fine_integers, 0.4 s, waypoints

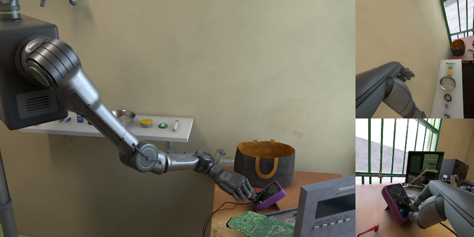R 735 -439 52, 48 -39 -79, -10 -91 39, 0, tips 18 45 147, 19 65 149, 7 53 75, -12 51 67, -26 50 60. L 337 369 761, 0 0 -100, -100 0 0, 114, tips 18 13 147, 25 -124 148, 5 -124 149, -15 -125 145, -33 -123 122. Camera -229 -1247 889, 55 74 -38, 80 -60 0
73528,-43904,5192,26326,36,7061,0,1837,4467,14744,1946,6525,14918,749,5337,7485,-1203,5146,6654,-2619,5001,6021,33729,36870,76069,22201,-22208,-8,11420,1790,1259,14701,2508,-12408,14842,479,-12449,14910,-1494,-12533,14464,-3344,-12295,12239

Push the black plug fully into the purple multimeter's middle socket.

73820,-44031,5059,26927,269,6661,0,2367,8089,12995,2676,2868,12865,743,5276,7519,-1218,5175,6642,-2500,4855,6149,33815,36821,76076,22208,-22219,-14,11420,1790,1259,14701,2508,-12408,14842,479,-12449,14910,-1494,-12533,14464,-3344,-12295,12239
